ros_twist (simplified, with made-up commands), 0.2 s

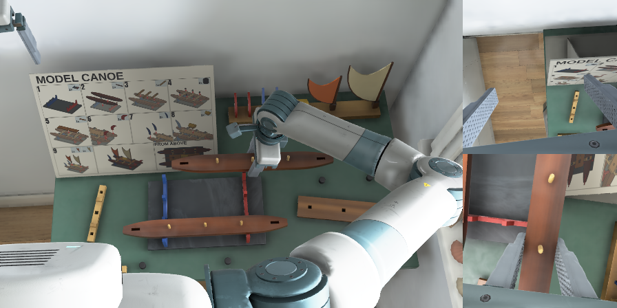R 510 -293 104, 2 17 -99, 99 -11 0, 42. L 712 217 359, 0 0 -100, 0 -100 0, 128. Base. Camera -23 -158 1362, 41 -6 -91, -15 -99 0

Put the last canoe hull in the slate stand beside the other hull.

right_twist: {linear: {x: -0.038, y: 0.223, z: 0.000}, angular: {x: 0.03, y: 0.04, z: 0.03}}
right_gripper: {position: 0.031}
left_twist: {linear: {x: 0.000, y: 0.002, z: 0.000}, angular: {x: 0.00, y: 0.00, z: 0.00}}
left_gripper: {position: 0.128}
cmd_vel: {linear: {x: 0.000, y: 0.000}, angular: {z: 0.00}}
